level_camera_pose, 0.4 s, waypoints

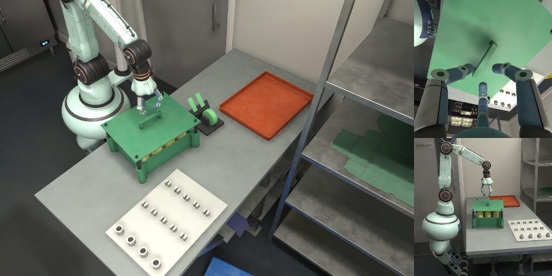R -234 898 982, 1 100 -2, 67 -2 -74, 40, tips 0 -28 146, 24 14 147, -24 14 146. Base. Camera 1152, 0 74 67, 100 -1 0
R441724495501600498567498426040t500500500i500500500m500500500 B500500500

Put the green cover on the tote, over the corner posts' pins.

R431710504500600500567499425040m499500499 B500499500
